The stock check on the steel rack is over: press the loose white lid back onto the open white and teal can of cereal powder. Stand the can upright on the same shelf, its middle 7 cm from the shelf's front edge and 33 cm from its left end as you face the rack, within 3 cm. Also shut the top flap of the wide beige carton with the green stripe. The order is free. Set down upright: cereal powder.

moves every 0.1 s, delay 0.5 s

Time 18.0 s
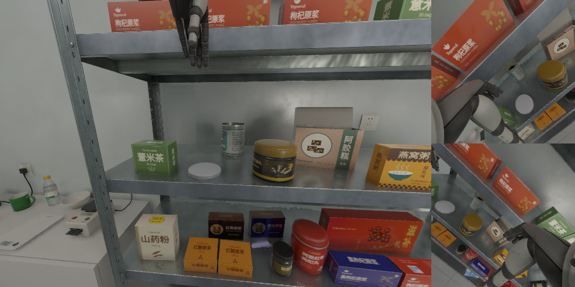C515 R573461295500600500509500600081t513490603i518589604m503590605r489590602l476588586e597478228 L493479325500600500491500400081t513510603i518411604m503411605r489410602l476412586e428477275

hold
L502505499502501500500t500497501i500503501m500504500r500504500l500503501
L504513497505503499500t500493501i500507501m500507500r500507500l500505503
L506523494508505498500t500490501i500510501m500510500r500510500l500507504
L509531492511506497500t500489500i500510500m500511500r500510500l500506503
L511537492514508497500t500489500i500510500m500511500r500511500l500507503
L513541493515509497500t500489500i500510500m500511500r500511500l500507502e476512499
L514543500515509497500t500489500i500511500m500511500r500511500l500509502e482512502
L515543509515509497500t500495500i500504500m500505500r500505500e488513508
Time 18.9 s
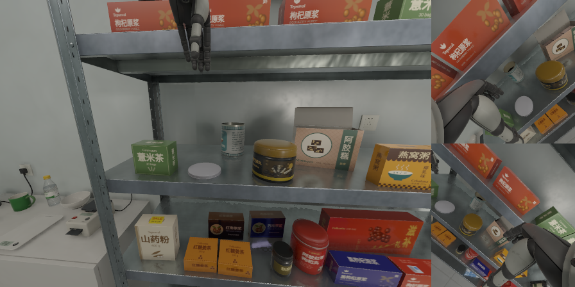C515 R573461295500600500509500600081t513490603i518589604m503590605r489590602l476588586e597478228 L494483324501600505488505401077t513505605i518417606m503416605r490415602l476416588e426478274

L515537523512508497500t500496500i500504500m500505500r500505500l500505500e496514516
L514527538508505498500t500501500i500501500m500501500l500504500e503514522
L512517548505503499500t500492499i500506499m500503499l500504500e510512524
L510509552t500499500i500502500m500501500l500501500e513511523
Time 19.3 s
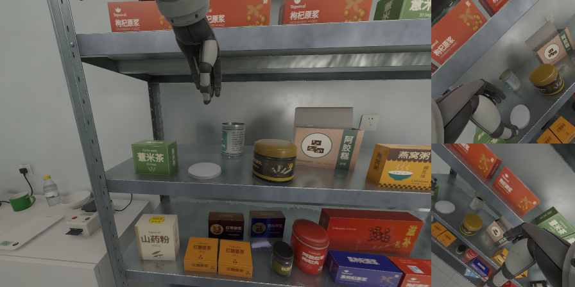C515 R573461295500600500509500600081t513490603i518589604m503590605r489590602l476588586e597478228 L499499322507597525477526406050t513492605i518430606m503430605r490429602l477425591e416482275

L508504553t500497500i500502500m500501500l500501500e516510522
L507503554t500501500i500499500l500501500e518510521
L507503554e520511521
L507503554e522512521
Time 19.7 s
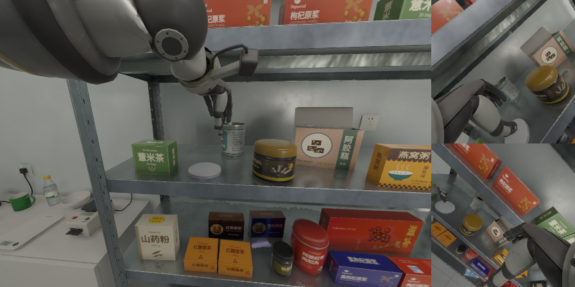C515 R573461295500600500509500600081t513490603i518589604m503590605r489590602l476588586e597478228 L506513334513591539470541414040t513488605i518435606m503435605r490435602l477432592e414488281

L507503552e524512520
L507502549e525512519
L506502542e523511516
L505502533
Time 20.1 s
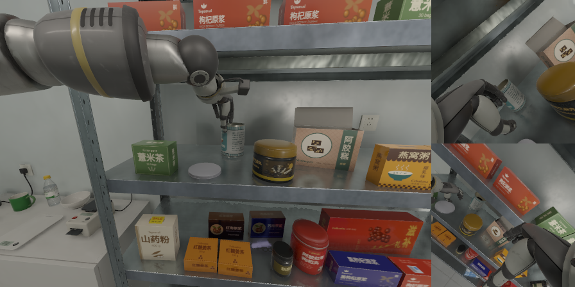C515 R573461295500600500509500600081t513490603i518589604m503590605r489590602l476588586e597478228 L509515357514591539469542415035t513485604i518437605m503436605r490436602l477434592e421492290

L503501520
L501500508
hold
hold
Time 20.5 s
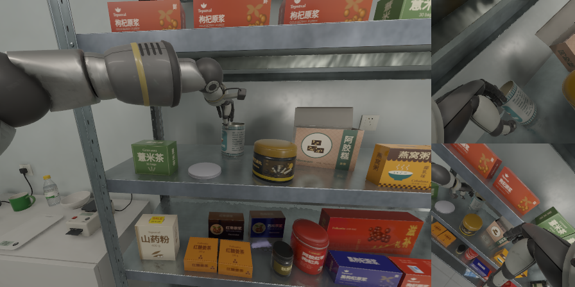C515 R573461295500600500509500600081t513490603i518589604m503590605r489590602l476588586e597478228 L513516379514591539469542414036t513485604i518436605m503436605r490436602l477434592e431498299

L500500502
L504501510
L507504518
L508507521
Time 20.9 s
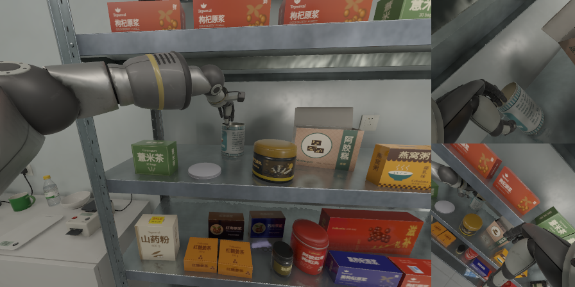C515 R573461295500600500509500600081t513490603i518589604m503590605r489590602l476588586e597478228 L514517386514591539469542415036t513485604i518436605m503436605r490436602l477434592e437501303

L508510521
L506512515
L503513510
L501513506
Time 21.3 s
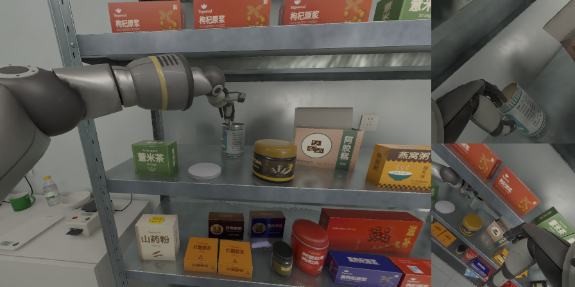C515 R573461295500600500509500600081t513490603i518589604m503590605r489590602l476588586e597478228 L515517389514591540469542415036t513485604i518436605m503436605r490436602l477434592e439501304

L501513504
L501509502e500501500
hold
hold
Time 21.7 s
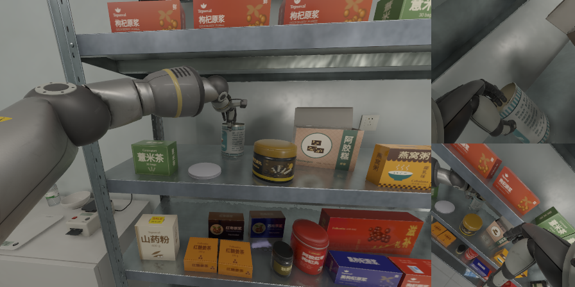C515 R573461295500600500509500600081t513490603i518589604m503590605r489590602l476588586e597478228 L518521396514591539469542415036t513485604i518436605m503436605r490436602l477434592e445506307

Lt500499500i500501500m500501500r500502500l499500500
Lt500495500i500504500m500505500r500505500l499500500
Lr500505500l500501500
Li500504500m500505500r500505500l500501500
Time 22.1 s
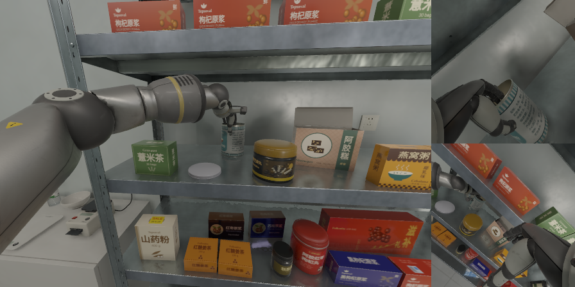C515 R573461295500600500509500600081t513490603i518589604m503590605r489590602l476588586e597478228 L518525398514591540469542415036t513485604i518436605m503436605r490436602l477433592e446508308

Lt500496500i500504500m500505500r500505500
Li500504500m500505500r500505500
Lt500497500i500504500m500505500r500505500
Lt500496500i500504500m500505500r500500499
Li500504500m500505500r500499500
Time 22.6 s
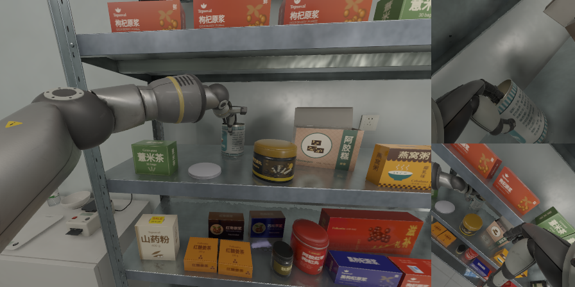C515 R573461295500600500509500600081t513490603i518589604m503590605r489590602l476588586e597478228 L518525398514591540469542415029t513482604i518439605m504440605r490440602l477432592e446508308

Lt500497500i500499500m500505500
Lt500497500i500499500m500501500
Lt500496500
Lm500499499
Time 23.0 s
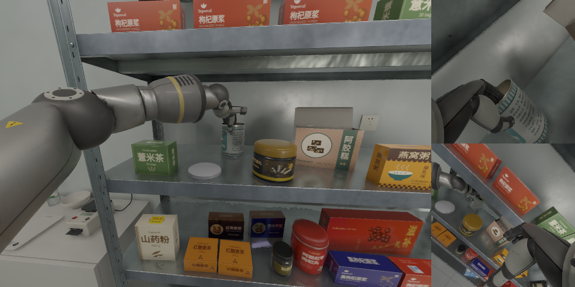C515 R573461295500600500509500600081t513490603i518589604m503590605r489590602l476588586e597478228 L518525398514591540469542415021t513478604i518444605m504446605r490444603l477432592e446508308

Lt499496500
Lt499496500
hold
Lt500496500
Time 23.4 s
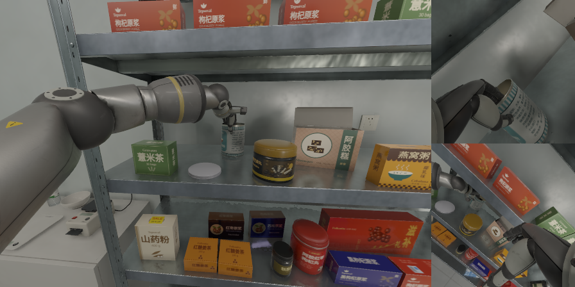C515 R573461295500600500509500600081t513490603i518589604m503590605r489590602l476588586e597478228 L518525398514591540469542415014t513474604i518445605m503449606r490443603l477432592e446508308

Lt500496500
Lt500496500
Lt500498499i500502500m500501500r500501499
Lt502488495i500508498m500504499r500503499l500501500
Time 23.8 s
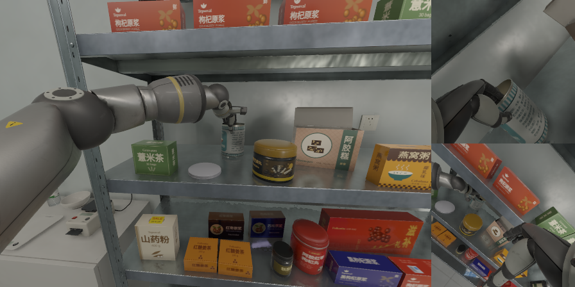C515 R573461295500600500509500600081t513490603i518589604m503590605r489590602l476588586e597478228 L518525398514591540469542415010t512469604i518445605m503448605r490443603l477432592e446508308

Lt503477488i499514495m500508497r500504499l500502500
Lt504472483i499518493m500510496r500504499l500503500
Lt503479488i499514495m500507497
Lt503477486i500515494m501508496r500504499l500504500
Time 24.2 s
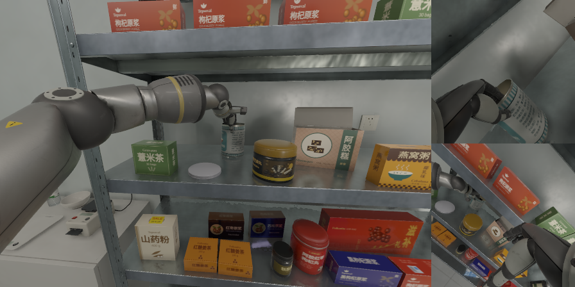C515 R573461295500600500509500600081t513490603i518589604m503590605r489590602l476588586e597478228 L518525398514591540469542415006t512465604i518445605m503448605r490443603l477432592e446508308

Lt503476485i500516494
Li500517493
Ll500503500
hold
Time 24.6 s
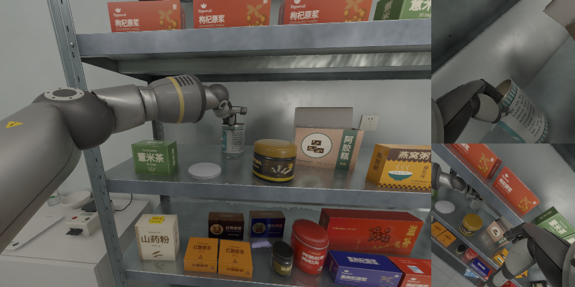C515 R573461295500600500509500600081t513490603i518589604m503590605r489590602l476588586e597478228 L518526398514591540469542415000t513459602i517448605m503450605r489445602l477433591e446508308

L500498500
L499493498
L497489493
L493489484
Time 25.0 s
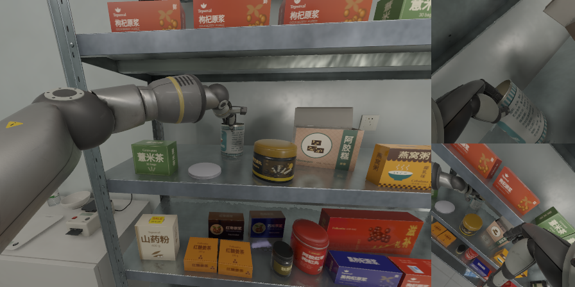C515 R573461295500600500509500600081t513490603i518589604m503590605r489590602l476588586e597478228 L518526398514591540469542415000t513459602i516448605m504451604r489446602l477435591e446508308

L488492475
L485494468e468486486
L484497466e468487485
L487499470e473491487
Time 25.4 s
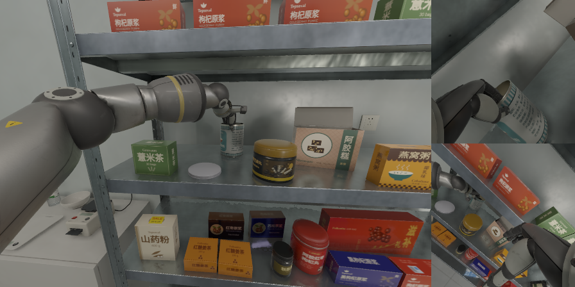C515 R573461295500600500509500600081t513490603i518589604m503590605r489590602l476588586e597478228 L518524397514591539469541414000t514459602i516448605m504451604r489447601l477436591e446508308

L490502478e479496490
L495505487e488499495
L498509494t501481489i501513495m500505498e493501498
L500507498t500493497i501505499m500502499r500501500
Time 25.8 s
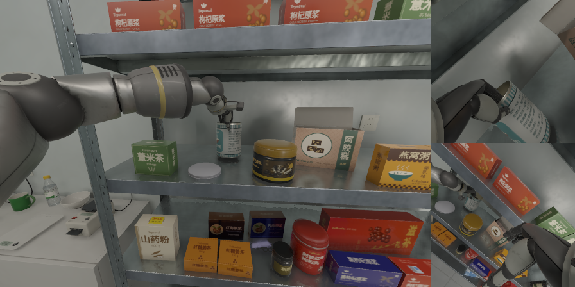C515 R573461295500600500509500600081t513490603i518589604m503590605r489590602l476588586e597478228 L513522386514591539469542414000t514460602i516448605m504451604r489447602l477437591e437503304

Lt500501500i500499500m500499500r500499500l500499500
hold
Lt500501500i499499500m500499500r500498500l500498500
Lm500499500l500498500
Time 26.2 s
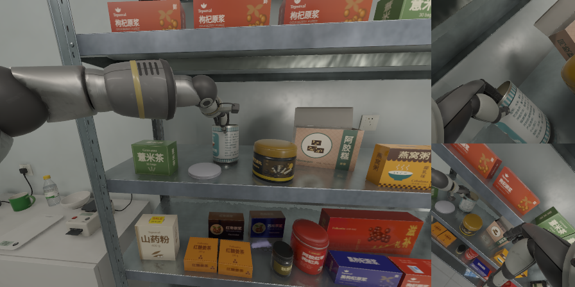C515 R573461295500600500509500600081t513490603i518589604m503590605r489590602l476588586e597478228 L509524378514591539469542414000t514460602i516448605m504451604r489447602l477437591e428501300

Lt500503500i499497500m500497500r500497500l500496500
Lt499511500i500493500m500493500r500493500l500495500
Lt499521501i501490500m500491500r500490500l500492500
Lt499517501i502492500m500492500l500496500
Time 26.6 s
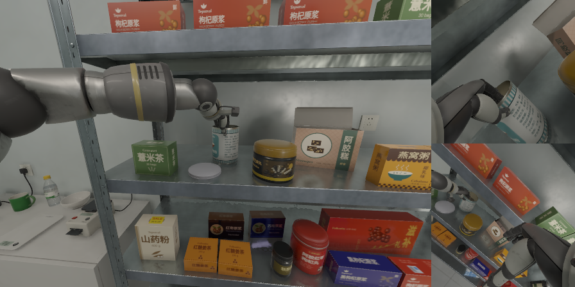C515 R573461295500600500509500600081t513490603i518589604m503590605r489590602l476588586e597478228 L509525378514591540469542415001t514462603i516446605m504450605r489446602l477436591e427501300

Lt500510501i502496500m500496500r500497500l500498500
Li501500501l500501500
L500500500i501502500r500502500l500501500
Lr500503500l500502500
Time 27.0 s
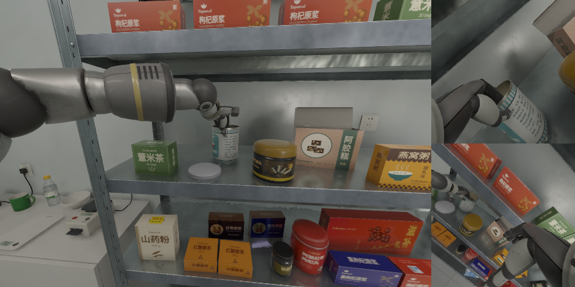C515 R573461295500600500509500600081t513490603i518589604m503590605r489590602l476588586e597478228 L509526378514591540469542415012t513468603i515442605m504445605r489441602l477431592e427501300

Li500503500m500500501l500503500
Ll500503500
Ll500503500
L500498500t500503500i500498500m500498500r500498500l500499500
L499489498t500506501i500494500m500494500r500495500l500496500
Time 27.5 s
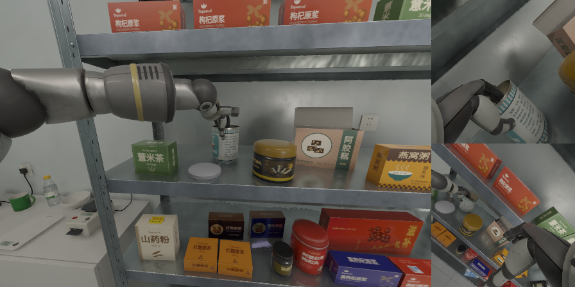C515 R573461295500600500509500600081t513490603i518589604m503590605r489590602l476588586e597478228 L509526378514591540469542415031t513482604i518438605m504439605r489437602l477429592e427501300

L498480496500499499500t500502501i500499500m500499500r500499500l500499500
L492480491498495495500t500503500i500497500m500497500r500497500l500498500
L485485486495491492500t500505500i500495500m500495500r500495500l501497500
L481492483493488490500t500509500i500491500m500491500r500491500l501494500
L480498483493486489500t500511500i500489500m500489500r500489500l500493498e484494488
L482504485493486489500t500511500i500489500m500489500r500489500l500492497e485496489
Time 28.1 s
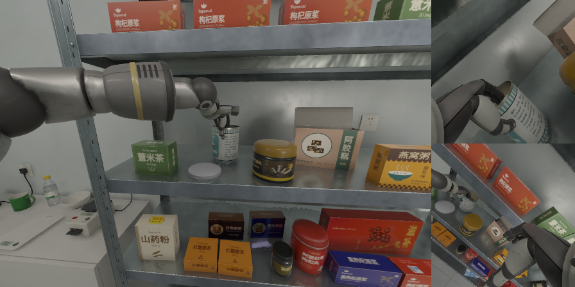C515 R573461295500600500509500600081t513490603i518589604m503590605r489590602l476588586e597478228 L509524378514591540469542415035t513484604i517437606m504437606r489436602l477430592e427501300

L484507486493486489500t500511500i500489500m500489500r500489500l499490496
L486513488492486488500t500511499i500492500m500489500r500490500
L488516491492487488500t500510498i500491498m500490499r500492500l499494497
L491521494493487489500r500495500
